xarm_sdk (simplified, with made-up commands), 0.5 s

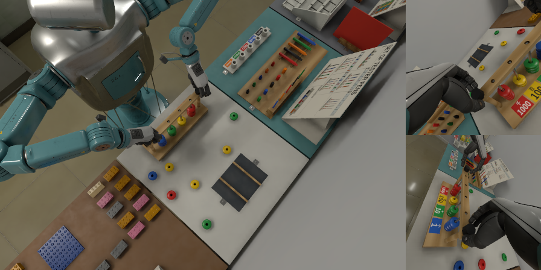R 450 -143 1000, 0 0 -100, 50 87 -1, 32, tips 15 23 124, 21 70 125, 4 70 125. L 449 139 1000, 0 0 -100, -99 17 0, 32, tips 15 -23 125, 21 -70 125, 4 -70 125. Base. Camera 771 -205 1882, -20 23 -95, 75 67 1
right.set_servo_cartesian([449.9, -143.4, 1000.1, -179.7, 0.0, 150.2])
right.set_gripper_position(283)
right.move_thumb(15.2, 23.3, 124.3)
right.move_index(20.9, 70.2, 125.5)
right.move_middle(4.1, 70.4, 125.1)
left.set_servo_cartesian([449.3, 139.1, 999.7, 179.9, 0.0, -99.7])
left.set_gripper_position(287)
left.move_thumb(14.8, -22.8, 124.7)
left.move_index(21.1, -70.3, 125.3)
left.move_middle(4.4, -70.2, 125.4)
base.move(0.0, 0.0, 0.0)

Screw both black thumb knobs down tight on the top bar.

right.set_servo_cartesian([449.2, -144.8, 999.9, -179.6, -0.1, 208.2])
right.move_thumb(15.1, 22.5, 124.0)
right.move_index(20.9, 70.1, 125.5)
right.move_middle(4.2, 70.5, 125.1)
left.set_servo_cartesian([450.0, 139.1, 1000.0, 179.8, 0.2, -41.6])
left.set_gripper_position(288)
left.move_thumb(14.9, -22.5, 124.7)
left.move_index(20.6, -70.2, 125.4)
left.move_middle(4.4, -69.8, 125.4)
base.move(-0.1, 0.0, 0.0)
